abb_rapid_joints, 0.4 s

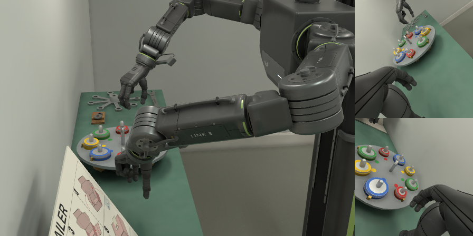R joints 98 57 -113 119 61 -42 42, 495 -155 901, 0 0 -100, 83 55 0, 43, tips 13 12 104, 20 67 105, 5 67 105, -8 33 54, -18 32 49. L joints 91 66 -108 93 122 -49 -59, 507 281 878, 0 0 -100, -34 94 0, 62, tips 13 -2 105, 20 -77 106, 5 -77 105, -9 -34 55, -18 -33 50. Torso joints 687. Base. Camera 539 1175 1419, -12 -91 -39, -99 13 1
T_ROB_R: MoveAbsJ [98.0,56.7,-113.1,118.7,61.0,-42.4,42.0], vmax, fine, tool0;
T_ROB_R: g_MoveTo 43.2;
T_ROB_R: Set_thumb [12.7,11.7,104.4];
T_ROB_R: Set_index [20.1,67.5,105.2];
T_ROB_R: Set_middle [5.2,67.4,105.4];
T_ROB_R: Set_ring [-8.4,33.0,54.1];
T_ROB_R: Set_little [-17.8,32.4,49.4];
T_ROB_L: MoveAbsJ [90.8,65.6,-107.5,93.0,121.8,-49.1,-58.9], vmax, fine, tool0;
T_ROB_L: g_MoveTo 62.3;
T_ROB_L: Set_thumb [13.0,-1.8,104.7];
T_ROB_L: Set_index [20.1,-76.7,105.7];
T_ROB_L: Set_middle [5.2,-76.8,105.3];
T_ROB_L: Set_ring [-8.6,-34.3,55.5];
T_ROB_L: Set_little [-17.7,-32.8,49.9];
Set_torso [687.3];
Set_base [0.0,0.0,0.0];

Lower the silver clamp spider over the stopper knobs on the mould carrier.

T_ROB_R: MoveAbsJ [101.7,68.3,-116.5,111.8,72.0,-39.3,26.4], vmax, fine, tool0;
T_ROB_R: g_MoveTo 43.8;
T_ROB_R: Set_thumb [12.6,11.7,104.4];
T_ROB_R: Set_index [20.0,68.0,105.1];
T_ROB_R: Set_middle [5.1,67.0,105.3];
T_ROB_R: Set_ring [-8.4,33.5,55.0];
T_ROB_R: Set_little [-17.1,32.5,50.1];
T_ROB_L: MoveAbsJ [91.1,65.6,-107.5,93.0,121.7,-49.4,-58.6], vmax, fine, tool0;
T_ROB_L: g_MoveTo 62.5;
T_ROB_L: Set_thumb [13.0,-2.0,104.7];
T_ROB_L: Set_index [20.2,-76.6,105.8];
T_ROB_L: Set_middle [5.2,-77.3,105.7];
T_ROB_L: Set_ring [-8.7,-34.2,54.8];
T_ROB_L: Set_little [-18.2,-33.1,49.1];
Set_torso [684.8];
